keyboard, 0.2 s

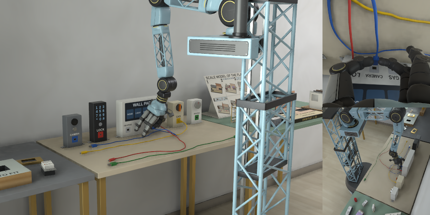R -49 601 2419, -30 93 22, -65 -3 -76, 10, tips 0 -19 157, 30 91 178, 0 14 160, -30 91 178. Base. Camera 638, 0 20 98, 100 -1 0

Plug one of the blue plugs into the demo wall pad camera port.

> a5 w7 x10 index 0 1 -1 middle 0 -2 -1
